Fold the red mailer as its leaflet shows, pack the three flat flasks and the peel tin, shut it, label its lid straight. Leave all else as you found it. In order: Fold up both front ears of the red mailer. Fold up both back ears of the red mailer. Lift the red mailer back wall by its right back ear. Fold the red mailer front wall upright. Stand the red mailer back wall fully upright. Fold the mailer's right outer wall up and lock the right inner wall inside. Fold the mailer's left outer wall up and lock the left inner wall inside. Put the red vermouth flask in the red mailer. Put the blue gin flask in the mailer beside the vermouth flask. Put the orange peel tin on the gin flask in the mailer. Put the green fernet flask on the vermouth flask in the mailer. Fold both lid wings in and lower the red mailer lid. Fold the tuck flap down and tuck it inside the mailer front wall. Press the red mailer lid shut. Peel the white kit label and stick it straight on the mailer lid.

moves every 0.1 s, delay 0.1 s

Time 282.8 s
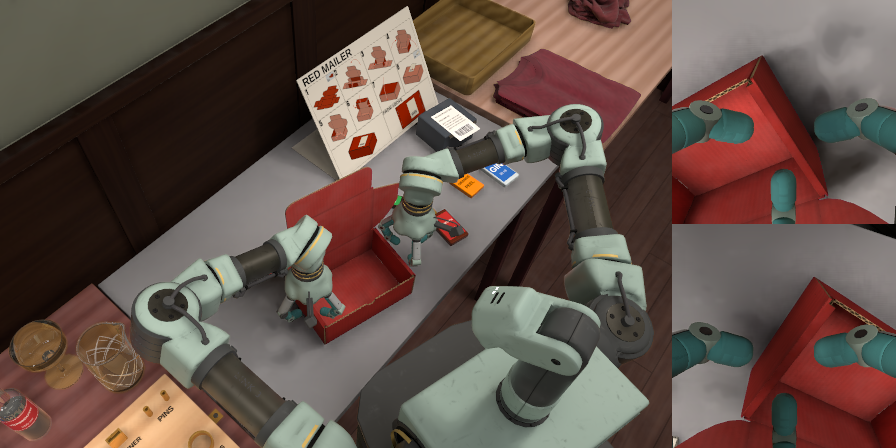C553 R538765431499600499417499444044t500470632i526515633m474515632e606688439 L485765395500600500417500444044t500530633i526485632m474485633e438686346

hold
hold
Lt500506506i506497506m495497506
Lt500522514i519489514m481489514
Lt500536515i531482515m470483515
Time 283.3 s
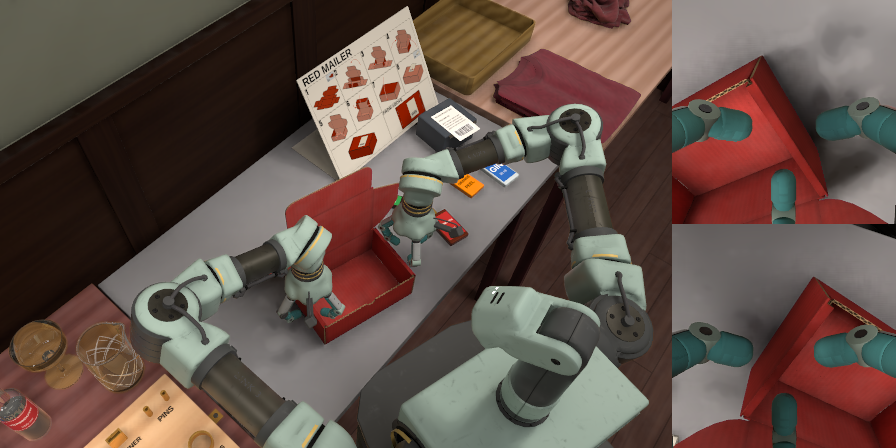C553 R538765431500600500417499444044t500470632i526515633m474515632e606688439 L485765395500600500417500444058t500537640i532482639m468481639e438686346

Lt500544508i535480509m465480509
Lt500531500
Lt500517497i516490498m483491498
Lm492496498
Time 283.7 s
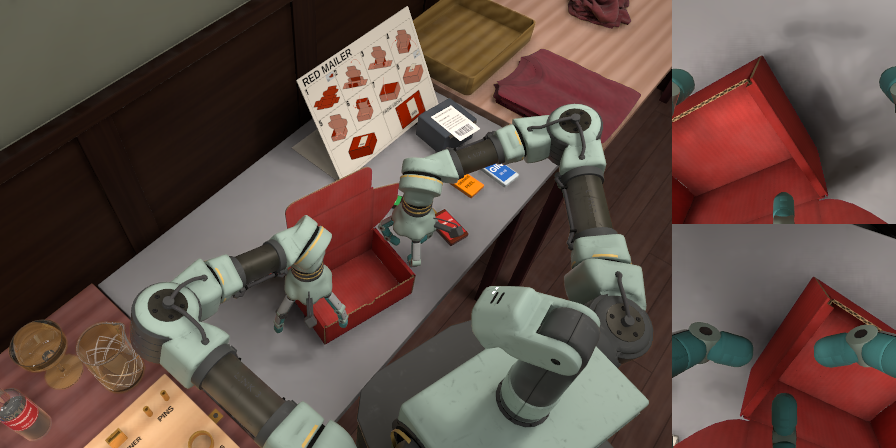C553 R538765431500600500417499444044t500470632i526515633m474515632e606688439 L485765395500600500417500444142t500581647i568461648m432461648e438686346

hold
hold
Rt500495505i505503505m495502505
Rt500482512i518510513m482510513
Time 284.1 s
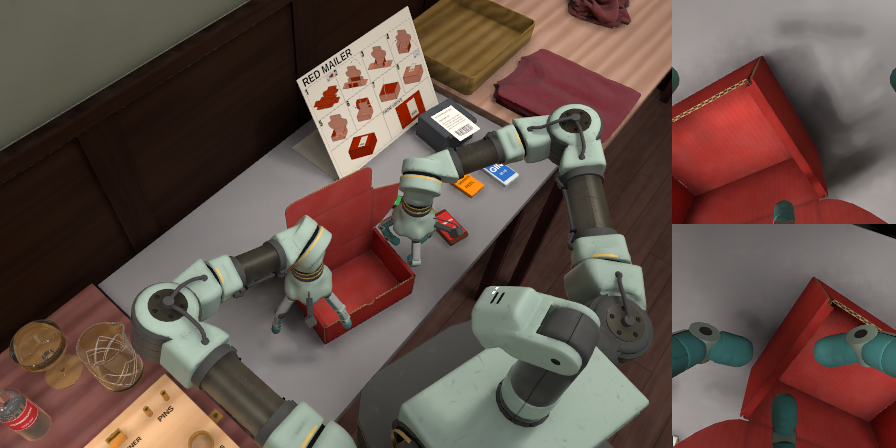C553 R538765431500600500417499444045t500469633i526515634m473516633e606688439 L485765395500600500417500444142t500582646i570459647m429459647e438686346

Rt500462515i534519515m466519515
Rt500459510i539522509m461522509
Rt500469502
Rt500482498i515509498m485509498
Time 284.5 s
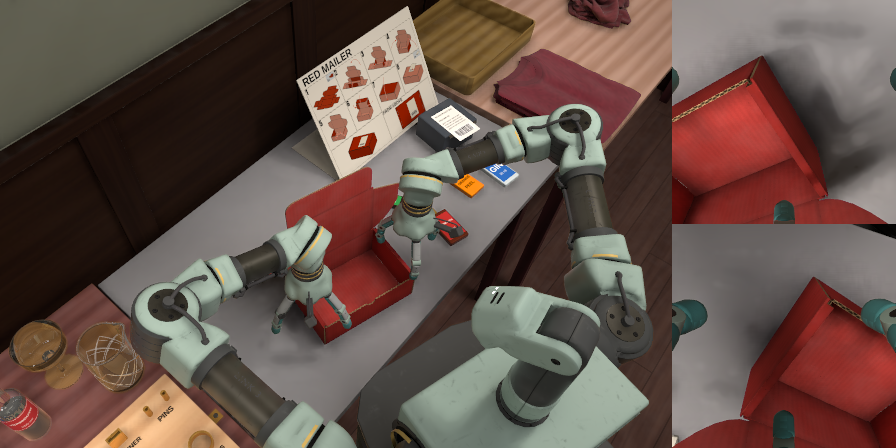C553 R538765431500600500417499444135t500426648i566538648m434538648e606688439 L485765395500600500417500444142t500582646i570459647m429459647e438686346

Rt500492498
hold
Rt500504500i497499500m503499500 Lt500495501i497502500m503501500
R505499502t500515500i490494500m510494500 L494498496t500487501i490506500m510505500
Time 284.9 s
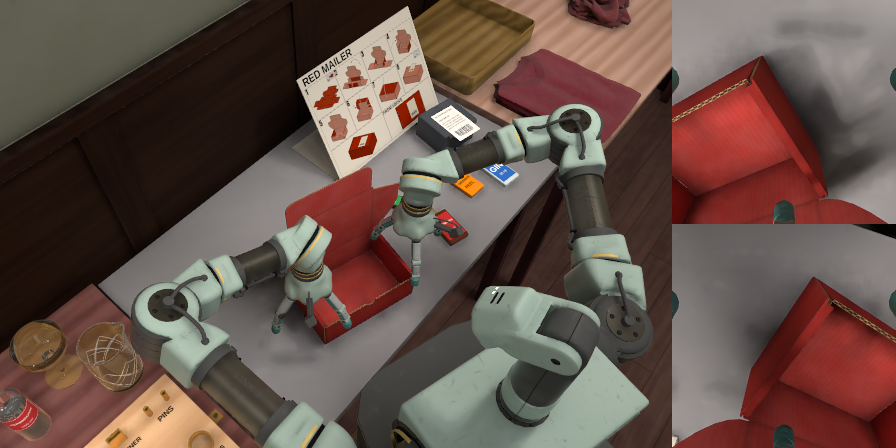C553 R538765431500600500417499444142t500421647i569540647m431540647e606688439 L485765395500600500417500444142t500580647i569460647m431460647e438686346

R511501507t500513500m510494500 L486498493t500487500i490506500m510505500
R520504516t500510499i492495499m509495499 L472497487t500490499i491506499m509505499
R526508524500501500500t500505499i492495499m509495499 L462496483t500494499i491506499m508505499
R531513532t500504500i491495500m509495500 L452496479t500496500i490506500m509506500
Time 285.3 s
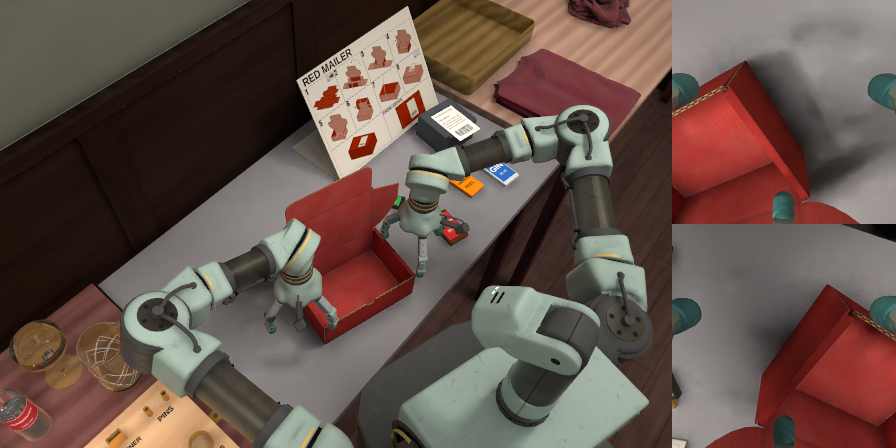C553 R544767436499600499417499444117t500434646i558534647m442533646e612689438 L476764391500600501417500444117t500567646i557467646m442466647e433685339

R532517538t500504500i496498500m505497500 L446496476499500500500t500495500i489506500m510506500
R533520542t500505500i496498500m503498500 L443496475t500494500i489506500m510506500
R531521543501501499500t500503501i490494500m511493500 L443495475t500493500i489506500m510506500
R529520540t500498500i499499500m501499500 L447495476t500492500i491505500m510506500
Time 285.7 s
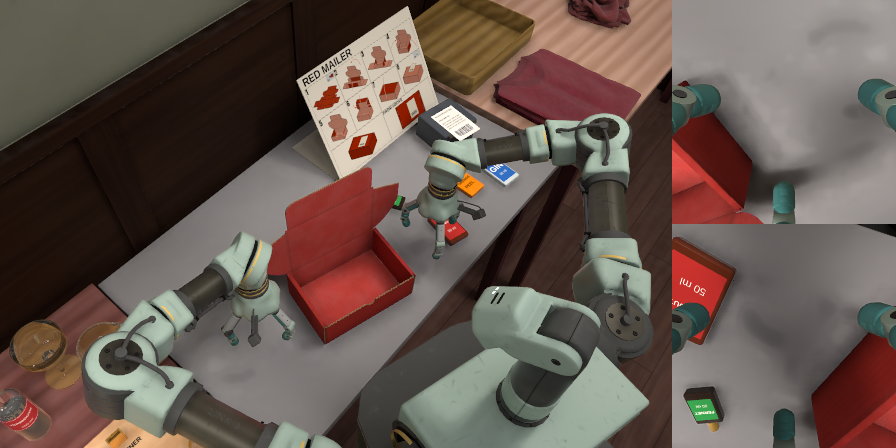C553 R556774451500600499416499445103t500439647i551529647m450529646e622694437 L455763383501600500417500444093t500560647i544474646m454473647e425685322

R525518536501501500500t500503500i494497500m506497500 L452495478500500501500t500491500i496503500m504502500e491496467
R520514528t500502500i503502500m496503500 L462496483t500491500i497502500m504502500
R514509520 L473497488t500491500i498501500m503502500
R507504511 L485498493t500501500m502501500
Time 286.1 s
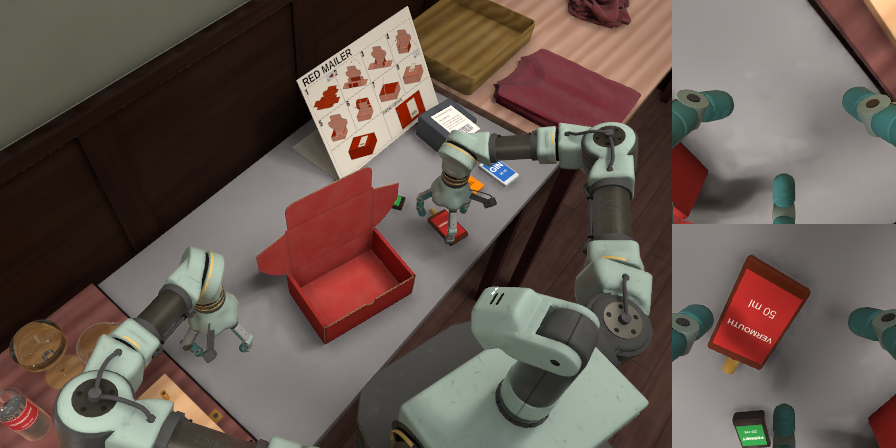C553 R564780463500600500416500446100t500440647i550529647m451529647e626697436 L440762377500600500417500444078t500549647i539478647m460477647e421684311

Rm498501500 Lt500494499i488507498m513507498
Lt500497500i499500500m501501500
Lt500491499i492505498m509505498
Lt500498501i505497501m495497501
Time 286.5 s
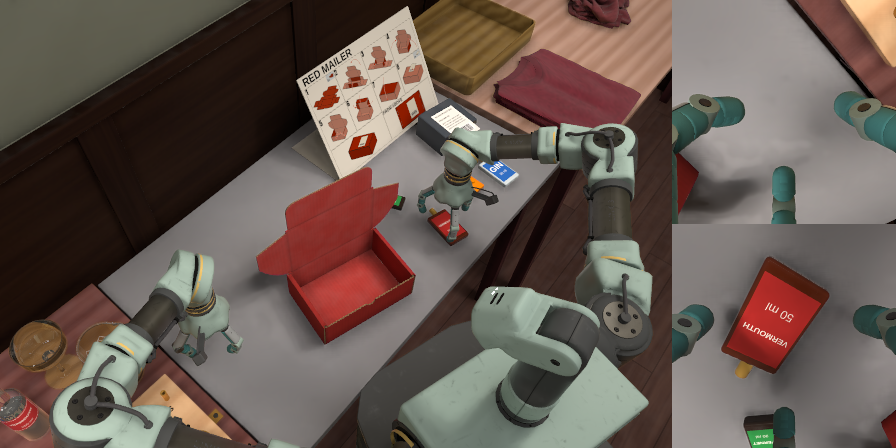C553 R565781464500600500416500446102t500440647i551529647m449530647e626698436 L438762376500600500417500444066t500544646i534480646m466480646e421684310

hold
hold
Lt500501500
L500499498
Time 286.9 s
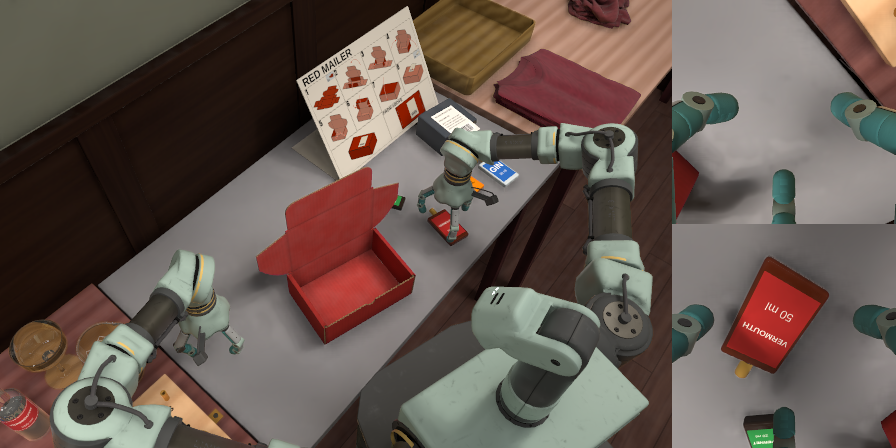C553 R565781464500600500416500446102t500440647i551529647m449530647e626698436 L438762376500600500417500444071t500544647i538478647m462478647e421684310

hold
hold
R501499499
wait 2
R501502500
R500507500e493503502
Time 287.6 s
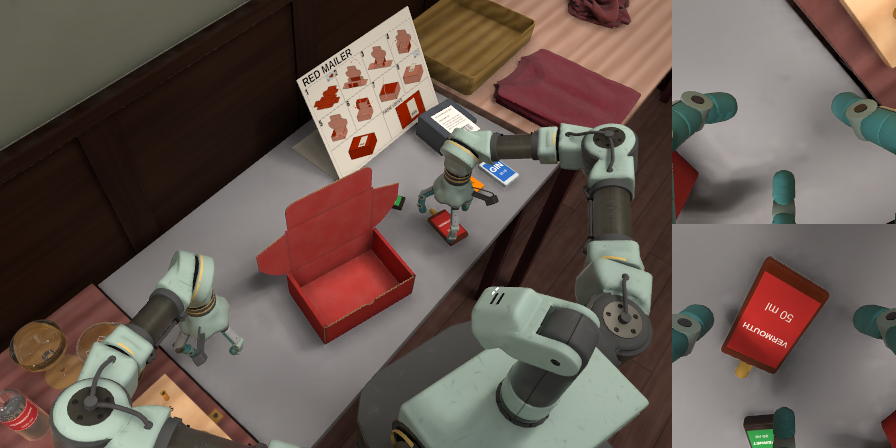C553 R565782464500600500416500446102t500440647i551529647m449530647e626698436 L438762376500600500417500444072t500544647i538478647m462478647e421684310

R500513500e493506502
R500517499e493509502
R501518499e493511502
R501516499
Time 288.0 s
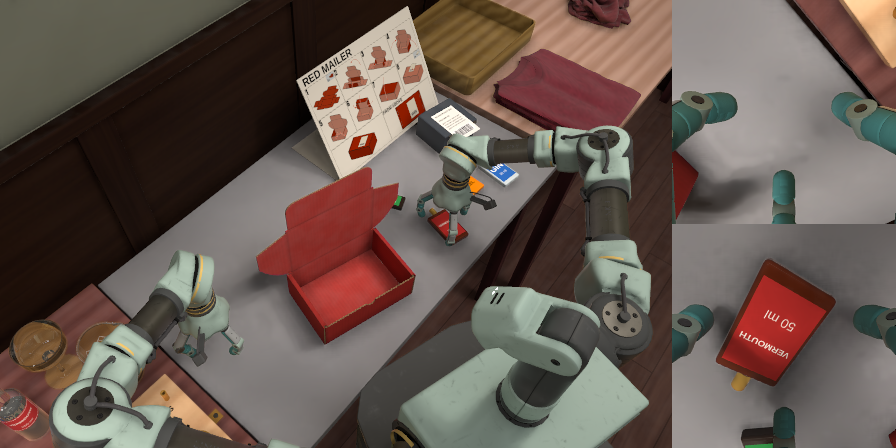C553 R565788464500600500416500446102t500440647i551529647m449530647e624700437 L438762376500600500417500444072t500544647i538478647m462478647e421684310

R501512499
R501509499
R500504499
R500501499
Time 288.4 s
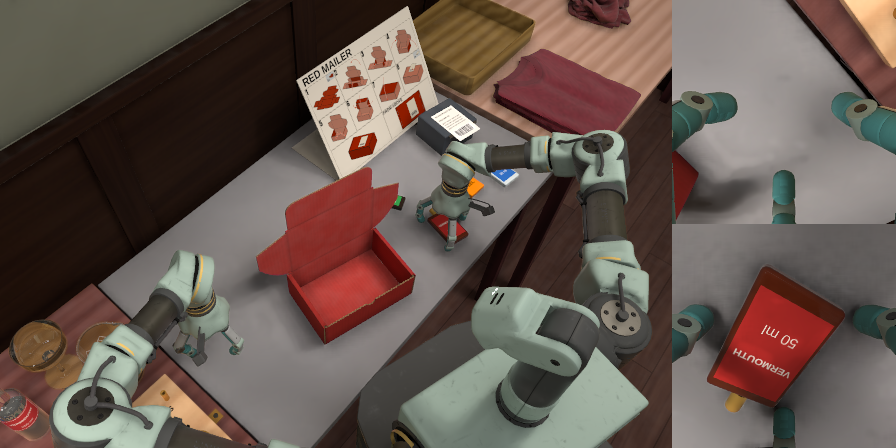C553 R565792464500600500416500446102t500440647i551529647m449530647e623703437 L438762376500600500417500444072t500544647i538478647m462478647e421684310

hold
hold
Rt500509500i494496500m507496500
Rt500513500i490494500m510494500
Rm510494500
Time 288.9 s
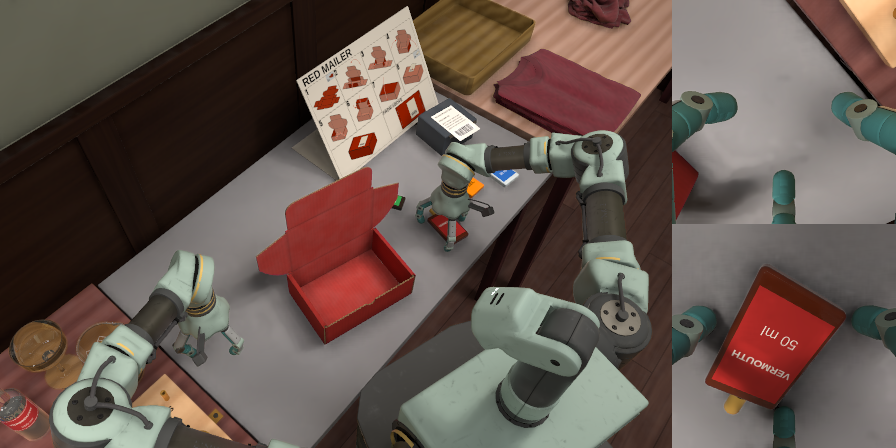C553 R565792464500600500416500446090t500448647i547527647m454527647e623703437 L438762376500600500417500444072t500544647i538478647m462478647e421684310

Ri490494500m510494500
Rt500493500i490494500m510494500
Rt500501499i497498499m503498499
Rt500510499i494496499m505496499
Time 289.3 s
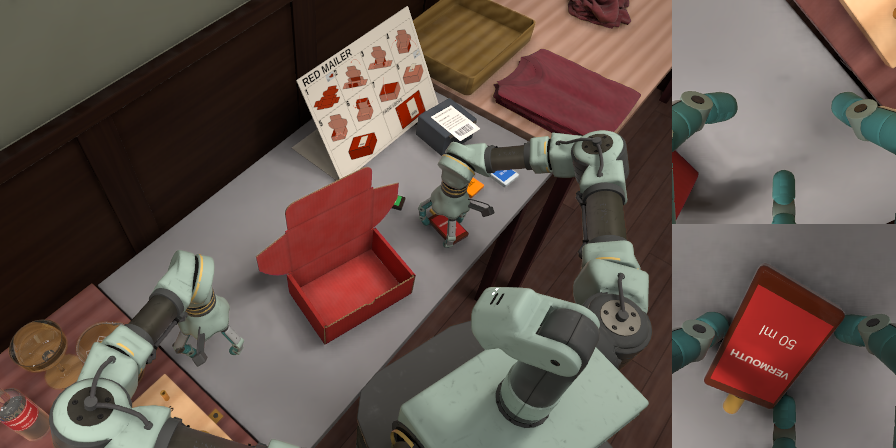C553 R565792464500600500416500446075t500448647i537521647m464521647e623703437 L438762376500600500417500444072t500544647i538478647m462478647e421684310

Rt500518497i487492496m513492496
R500497499t500516498i485491496m515490496
R500496499t500517497i484489495m516488495
R500491499t500518497i489489497m512488497
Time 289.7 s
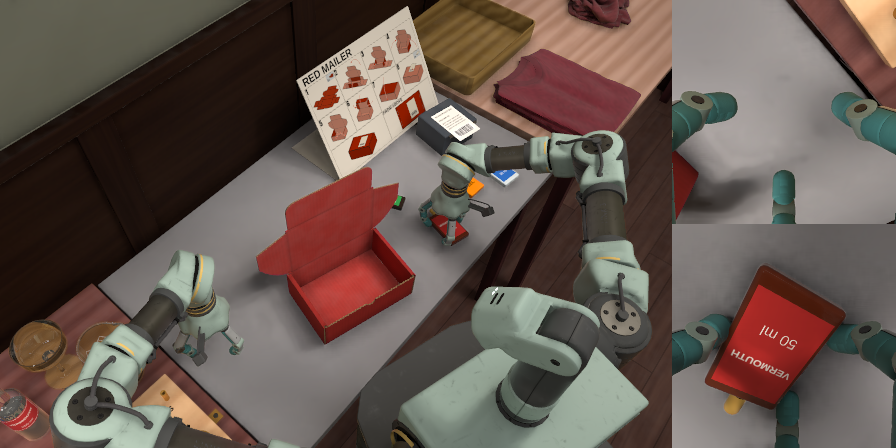C553 R565791464500600500416500446064t500453647i529521645m471521645e623703437 L438762376500600500417500444072t500544647i538478647m462478647e421684310

R501485499i493489498m509488497
R501478499i494489498m508488497
R500473499
R500473499i494488497m507487497
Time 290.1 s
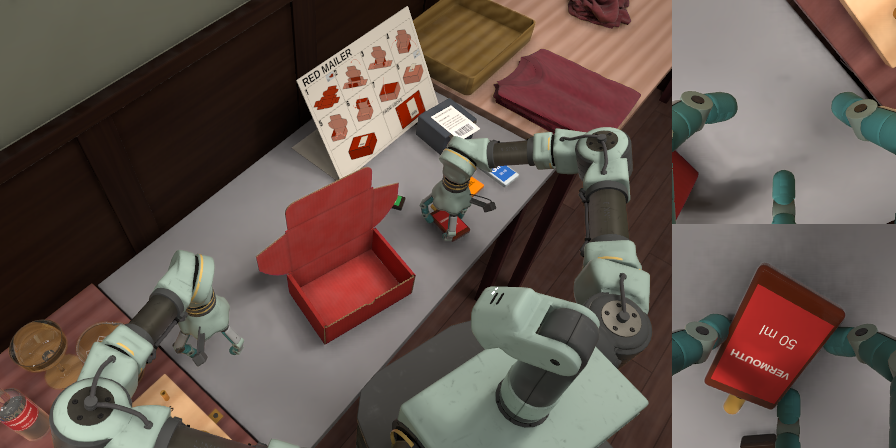C553 R565785464500600500416500446064t500453647i529521645m471521645e625699437 L438762376500600500417500444072t500544647i538478647m462478647e421684310

R500477499
R501485499
R500492498t500518497i495488498m506486497
hold
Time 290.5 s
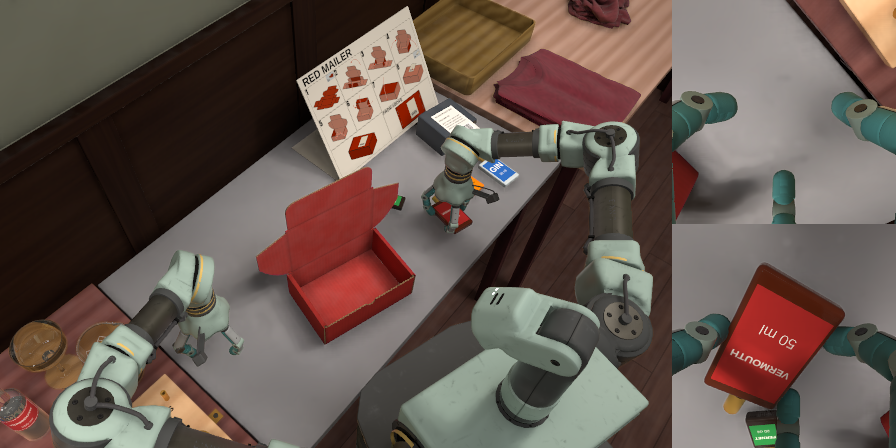C553 R565779464500600500416500446064t500452647i529521645m471521645e626696436 L438762376500600500417500444072t500544647i538478647m462478647e421684310

hold
hold
R495496493i496488498m505487497
R489493485500500499500
R480488473
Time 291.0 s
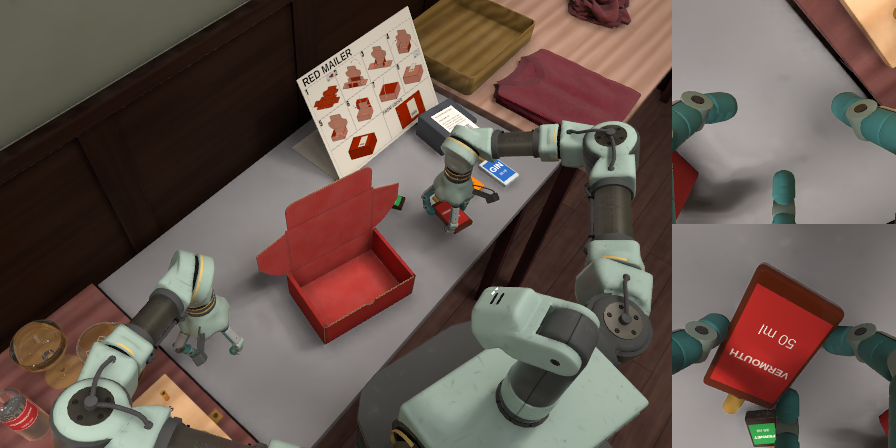C553 R564779463500600500416500446064t500452647i530520646m470521645e625696436 L438762376500600500417500444072t500544647i538478647m462478647e421684310

R473484464500501500500i497487498
R467481458
R463480456500501500500i498487498m504486498e469489505
R459479457e461488505
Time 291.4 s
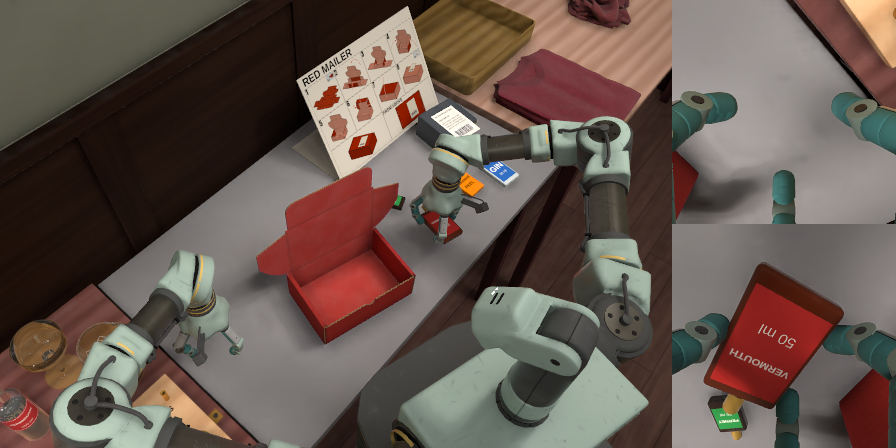C553 R553773450500600500415500447064t500452647i530520646m470520645e618693438 L438762376500600500417500444072t500544647i538478647m462478647e421684310

R456478459e457486503
R454481461500499500500
R453484463
R452488465
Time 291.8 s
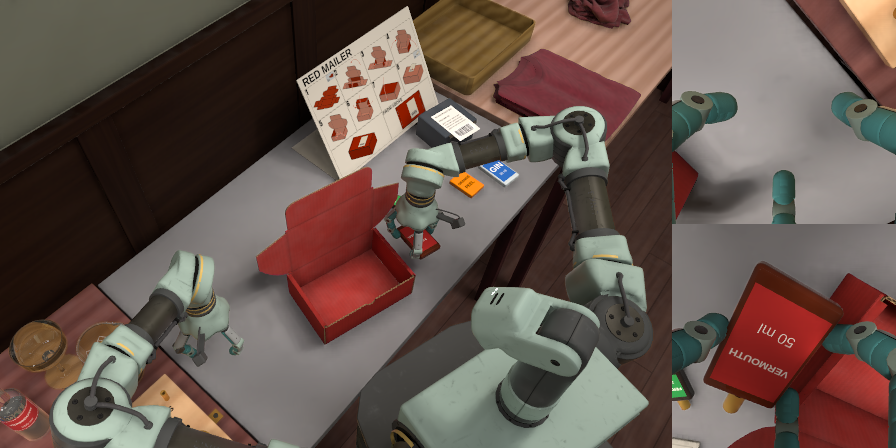C553 R536767436501600500416501446064t500452647i530519646m471520646e602688439 L438762376500600500417500444072t500544647i538478647m462478647e421685309

R452495468
R455504471
R458510475
R463516478
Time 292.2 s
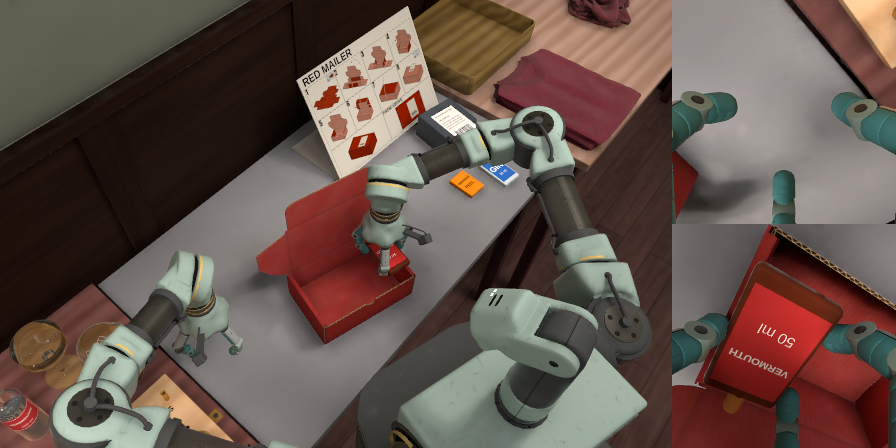C553 R518766424501600500416501446064t500452647i530519646m471520646e583690437 L438762376500600500417500444072t500544647i538478647m462478647e421684309

R465519480
R467521481
R468521482
R471523483
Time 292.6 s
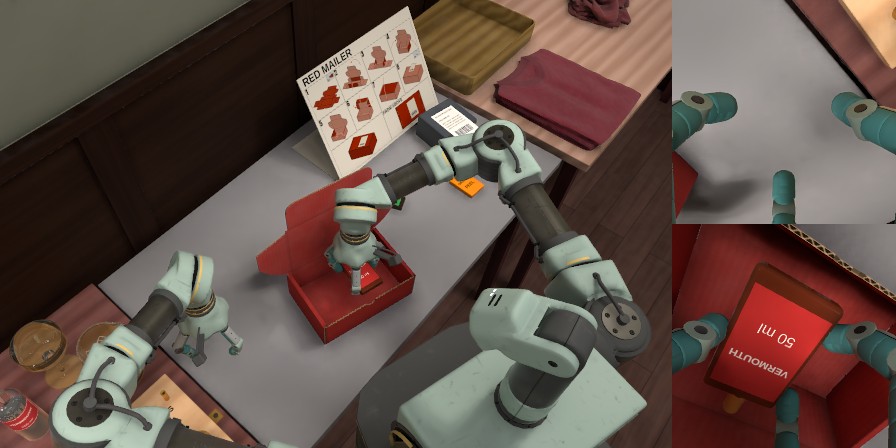C553 R505774417501600500416501446064t500451647i530519646m471520646e568696434 L438762376500600500417500444072t500544647i538478647m462478647e421684309

R474525485
R482527489
R489527493
R495524496 L502498500
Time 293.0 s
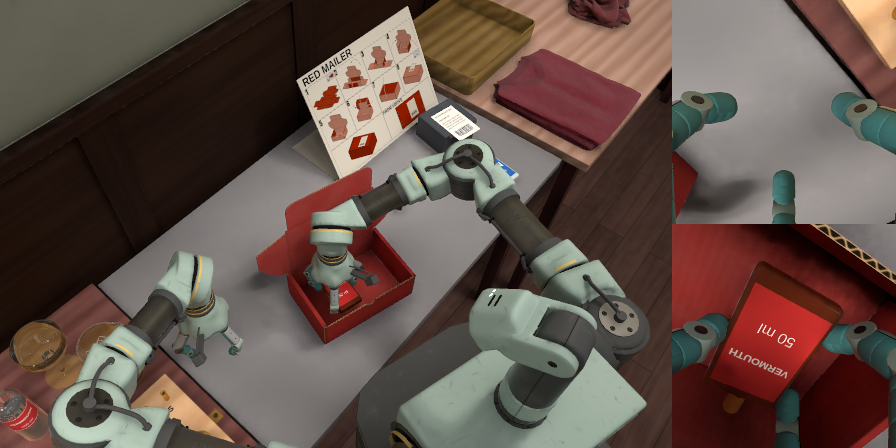C553 R495784412501600500416501446064t500451647i530519646m471520646e559704430 L437762375500600500417500444072t500544647i538478647m462478647e421684309

R499519498i498488498m503486497
R501513500
R502508500
hold
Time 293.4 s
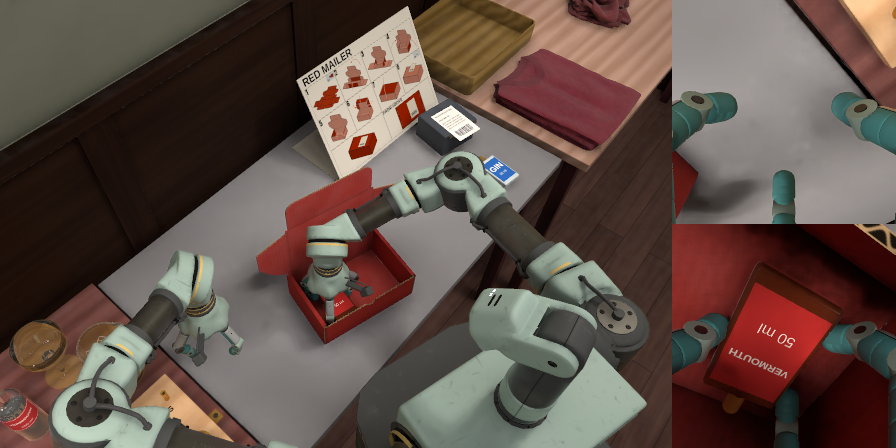C553 R494791412501600500416501446064t500451647i530519646m471520646e558709429 L438762376500600500417500444072t500544647i538478647m462478647e421684310

hold
R501498500
hold
hold
hold
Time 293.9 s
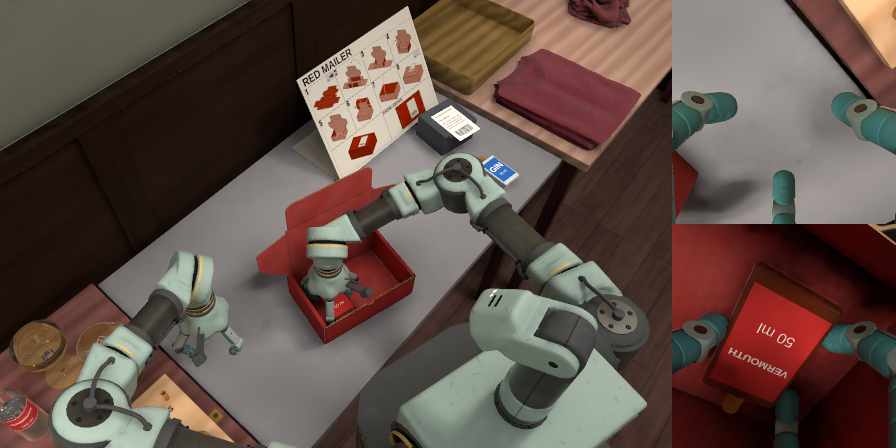C553 R494791412501600500416501446064t500451647i530519646m471520646e558708429 L437762376500600500417500444072t500544647i538478647m462478647e421684310

R502499499t500517497i498491498m503489498
Rt500507499i499496499m501496499
Rt500499500i501500500m499500500
Rt500498500i502501500m498501500
Rt500497500i503501500m497501500
Rt500497500i504502500m496502500
Rt500490500i517508501m483508501
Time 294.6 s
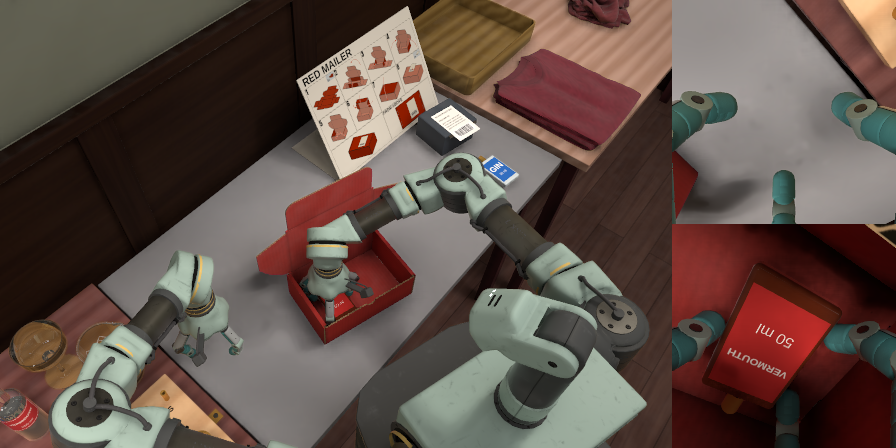C553 R494791412501600500416501446071t500447647i533521646m468522646e558709429 L438762376500600500417500444072t500544647i538478647m462478647e421684310

Rt500492500m483507501
Rt500497500m485506501
Rt500504500i508503500m490503500
R501499500i502501500m493502500
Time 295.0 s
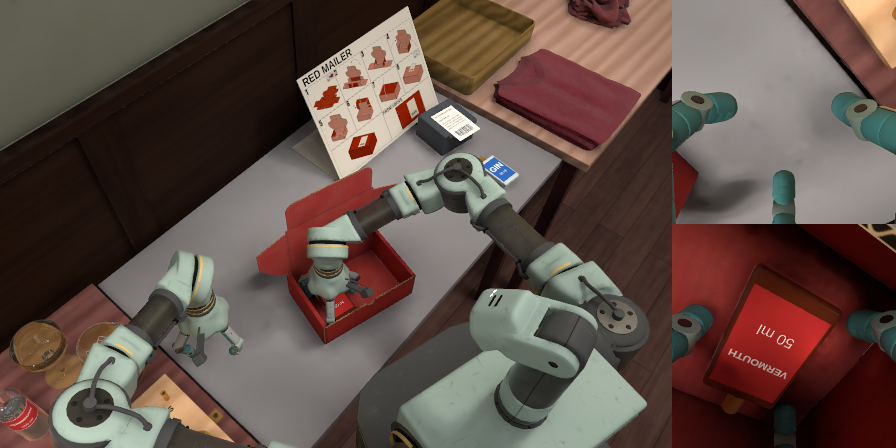C553 R494791412500600500416501446097t500443647i549528647m451528647e558708429 L438762376500600500417500444072t500544647i538478647m462478647e421684310

R502493500m495501499
R503484500i499499500
R509471503m501499500
R517461508m503499500
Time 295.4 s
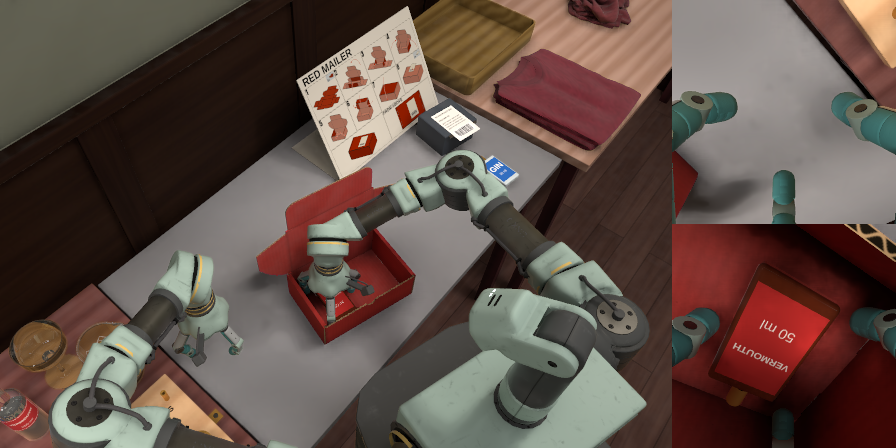C553 R495786412501600500416501446098t500444647i548528647m448529646e559705430 L437762376500600500417500444072t500544647i538478647m462478647e421684310

R530457515m504499501
R540458520
R549463525
R552467529500499500500
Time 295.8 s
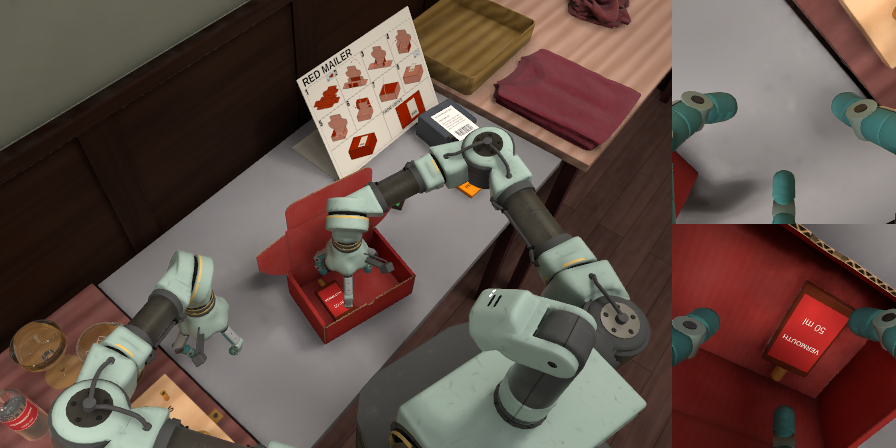C553 R508771419500600500416500446095t500445647i548528647m451528647e574694436 L438762376500600500417500444072t500544647i538478647m462478647e421684310

R554475532499498500500
R554482535500496499500
R554490538500494499500
R554495541500493500500
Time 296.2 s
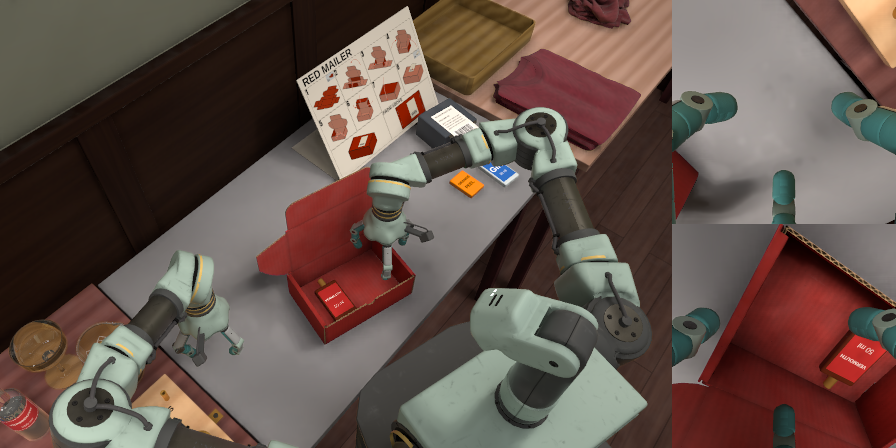C553 R530764434500600500419500441095t500445647i548528647m452528647e596688439 L438762376500600500417500444072t500544647i538478647m462478647e421684309

R554498542500493500500
R554499543500493500500e547498497
R552499541500493499500e541497495
R549499539500493499500e536498494
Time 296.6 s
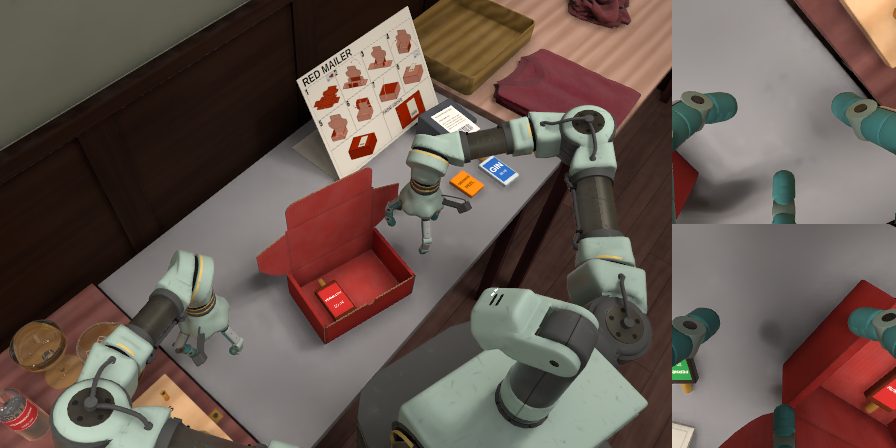C553 R550764449500600500425500434095t500445647i548528647m452528647e616688437 L438762376500600500417500444072t500544647i538478647m462478647e421684310

R540499531500494500500
R529498522501496500500
R516498512
hold
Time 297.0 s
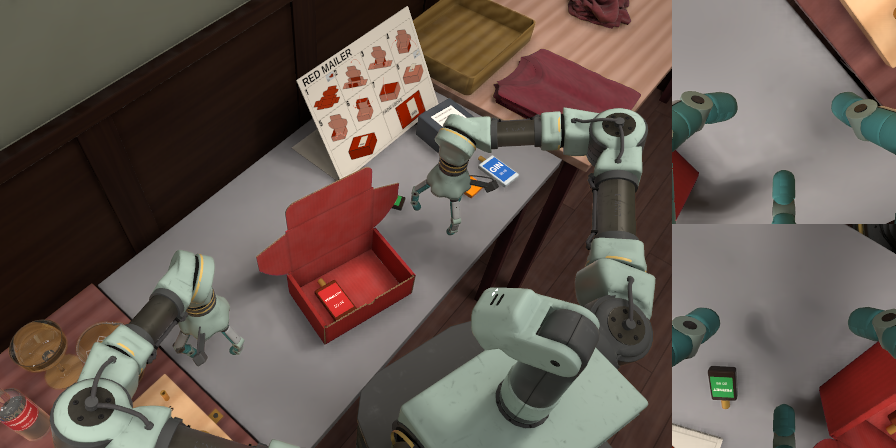C553 R560764457500600500428500431095t500445647i548528647m452528647e625688435 L438762376500600500417500444072t500544647i538478647m462478647e421684310

R502499500
hold
hold
B500498501
B499488503
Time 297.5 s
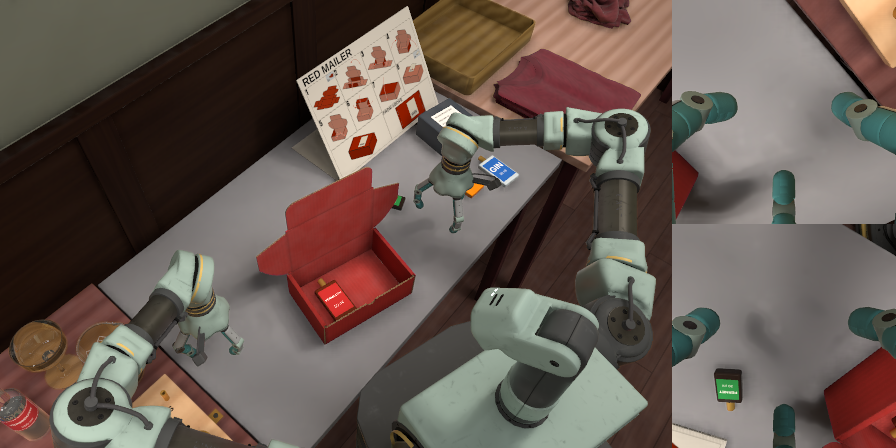C553 R561764457500600500428500431095t500445647i548528647m452528647e626688435 L438762376500600500417500444072t500544647i538478647m462478647e421684310

B498473508
B497458512
B497449514
B497445515
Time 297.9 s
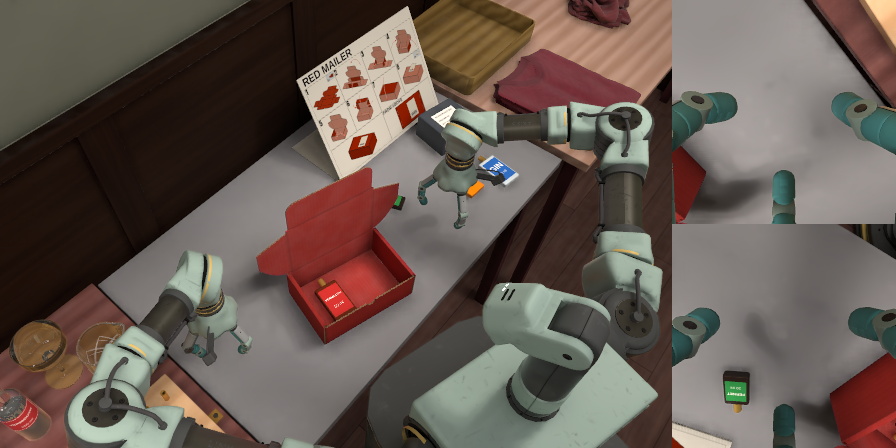C553 R567763463501600501430501429095t500445647i548528647m452528647e636688444 L446762378500600500419500442072t500544647i538478647m462478647e435684313

B497448515
B498456513
B498469509
B499485504
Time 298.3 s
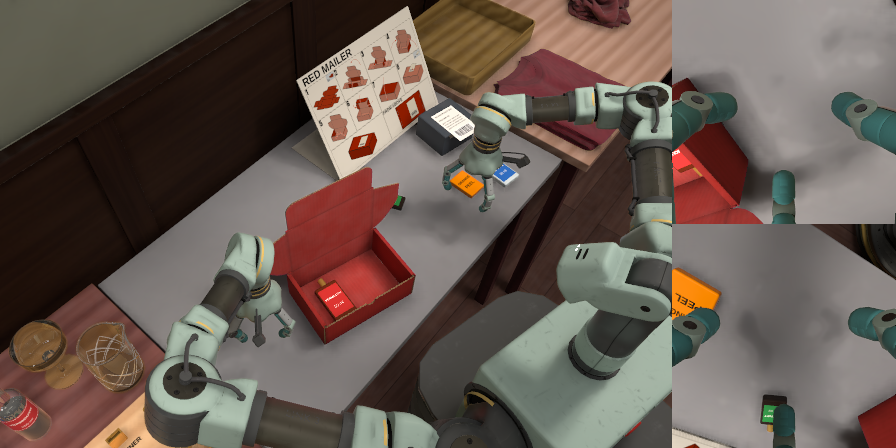C553 R581764474500600500433500426095t500445647i548528647m452528647e646688457 L464762385499600499421499439072t500544647i538478647m462478647e451684317

hold
hold
hold
hold
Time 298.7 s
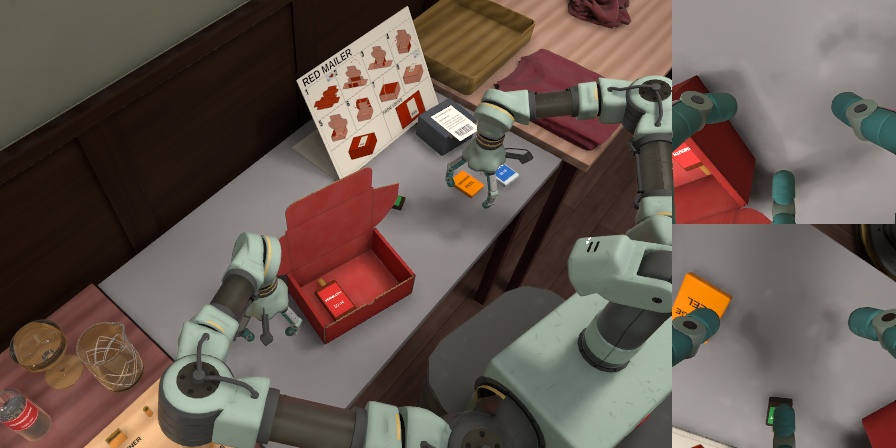C553 R580763474501600501433501426095t500445647i548528647m452528647e647688457 L463762384500600500421500438072t500544647i538478647m462478647e452685317

hold
hold
hold
hold
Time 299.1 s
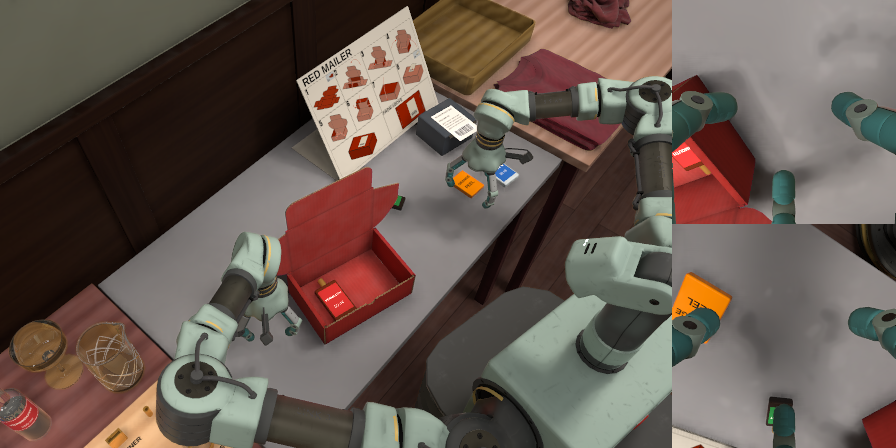C553 R581764475500600500433500426095t500445647i548528647m452528647e647688457 L464762385500600500421499439072t500544647i538478647m462478647e452684318

hold
R504501504500501500500t500496500i503502500m497502500
R509505511
R517510521500502500500i503502500
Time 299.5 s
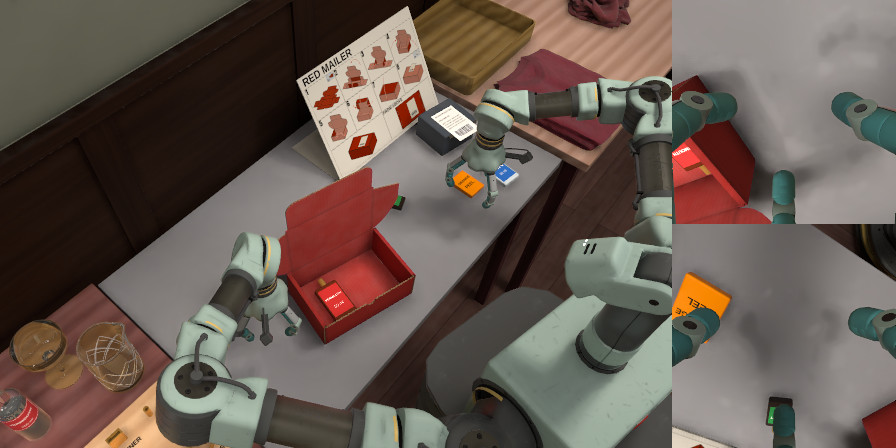C553 R581764476500600500432500426098t500443647i549528647m451529647e648688457 L464762385500600500421500438072t500544647i538478647m462478647e452684318

R522513530500503500500
R526516537500504500500
R529518542500505500500
R531520544501505500500
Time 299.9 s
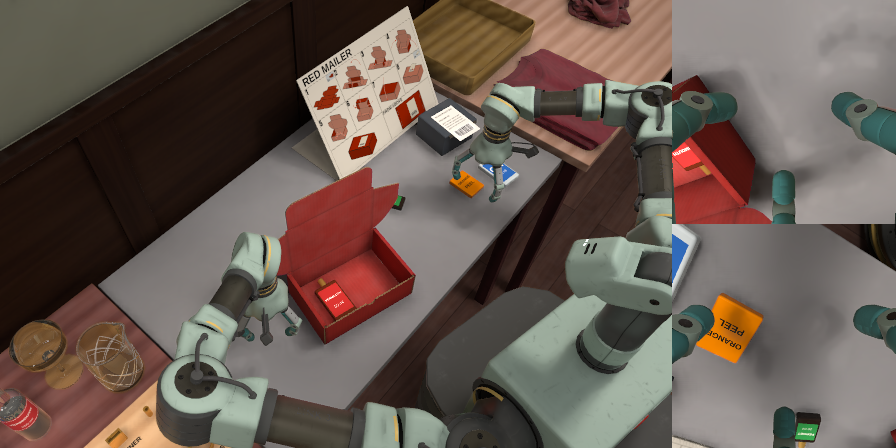C553 R591771489500600500429500430102t500441647i551530647m449530647e651693457 L464762385500600500421500438072t500544647i538478647m462478647e452684317

R531519544501505500500
R529518541501504500500
R525515536500504500500
R519512527501503500500
